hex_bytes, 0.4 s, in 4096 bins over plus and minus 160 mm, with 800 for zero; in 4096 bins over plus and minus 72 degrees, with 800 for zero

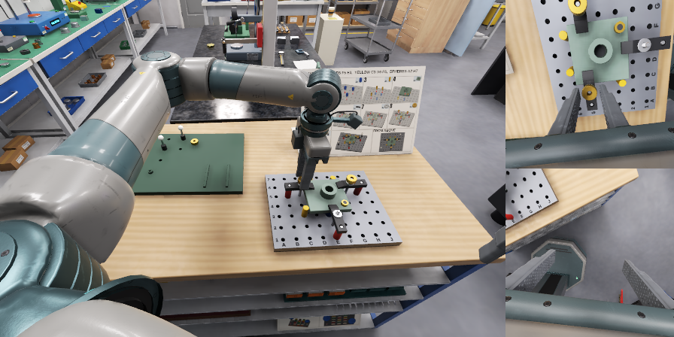R 428 351 126, 0 100 0, 86 0 -51, 128. L 138 477 434, 0 100 0, 8 0 -100, 37. Base. Head 31 45. Camera 575, 0 71 71, 100 0 0

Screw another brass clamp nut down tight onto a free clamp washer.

8008008008008008000008017F080A7FF803404B6C800800800800800
